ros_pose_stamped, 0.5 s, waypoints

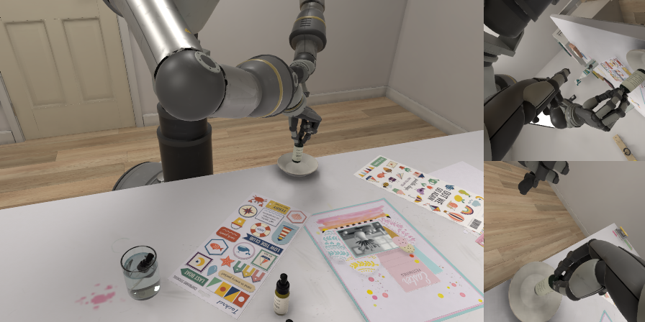R 384 14 847, 0 0 -100, 37 93 0, 4, tips 12 30 104, 20 48 105, 4 47 105, -8 36 47, -18 35 42. L 339 101 932, 71 -71 0, 71 71 0, 0, tips 54 -81 67, 19 -68 88, 4 -71 93, -11 -65 88, -27 -57 77. Camera 635 -760 1293, -40 74 -54, 88 48 0
right_pose: {position: {x: 0.3843, y: 0.0140, z: 0.8468}, orientation: {x: 0.191, y: 0.982, z: -0.001, w: 0.000}}
right_gripper: {position: 0.0043}
right_thumb: {thumb_x: 0.0125, thumb_y: 0.0304, thumb_z: 0.1043}
right_index: {index_x: 0.0204, index_y: 0.0477, index_z: 0.1050}
right_middle: {middle_x: 0.0042, middle_y: 0.0469, middle_z: 0.1047}
right_ring: {ring_x: -0.0081, ring_y: 0.0357, ring_z: 0.0473}
right_little: {little_x: -0.0182, little_y: 0.0349, little_z: 0.0425}
left_pose: {position: {x: 0.3394, y: 0.1009, z: 0.9323}, orientation: {x: 0.270, y: 0.652, z: -0.273, w: 0.653}}
left_gripper: {position: 0.0000}
left_thumb: {thumb_x: 0.0542, thumb_y: -0.0805, thumb_z: 0.0673}
left_index: {index_x: 0.0192, index_y: -0.0679, index_z: 0.0879}
left_middle: {middle_x: 0.0041, middle_y: -0.0707, middle_z: 0.0934}
left_ring: {ring_x: -0.0115, ring_y: -0.0652, ring_z: 0.0885}
left_little: {little_x: -0.0266, little_y: -0.0575, little_z: 0.0765}

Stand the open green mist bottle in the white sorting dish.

right_pose: {position: {x: 0.3858, y: 0.0135, z: 0.8296}, orientation: {x: 0.191, y: 0.982, z: -0.001, w: 0.000}}
right_gripper: {position: 0.0000}
right_thumb: {thumb_x: 0.0135, thumb_y: 0.0430, thumb_z: 0.1001}
right_index: {index_x: 0.0190, index_y: 0.0417, index_z: 0.1029}
right_middle: {middle_x: 0.0043, middle_y: 0.0398, middle_z: 0.1011}
right_ring: {ring_x: -0.0082, ring_y: 0.0351, ring_z: 0.0480}
right_little: {little_x: -0.0176, little_y: 0.0341, little_z: 0.0431}
left_pose: {position: {x: 0.3395, y: 0.1006, z: 0.9321}, orientation: {x: 0.270, y: 0.652, z: -0.273, w: 0.653}}
left_thumb: {thumb_x: 0.0536, thumb_y: -0.0803, thumb_z: 0.0674}
left_index: {index_x: 0.0192, index_y: -0.0680, index_z: 0.0878}
left_middle: {middle_x: 0.0039, middle_y: -0.0705, middle_z: 0.0938}
left_ring: {ring_x: -0.0115, ring_y: -0.0653, ring_z: 0.0885}
left_little: {little_x: -0.0271, little_y: -0.0576, little_z: 0.0766}
